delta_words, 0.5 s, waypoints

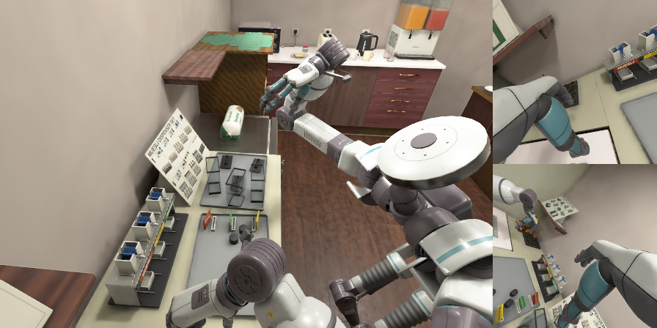R 115 399 856, -47 88 -7, -69 -42 -59, 119, tips 21 -14 152, 34 130 153, 9 130 155. L -94 641 275, 0 100 1, 98 -1 18, 64, tips 21 0 153, 22 -116 155, 9 -54 93. Base. Camera 867, 0 59 81, 100 -1 0

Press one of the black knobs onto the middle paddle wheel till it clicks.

R tipaway 0t500500500i500500500m500500500 L down 1 tipaway 0 open 55t500513499i512486499m500430560
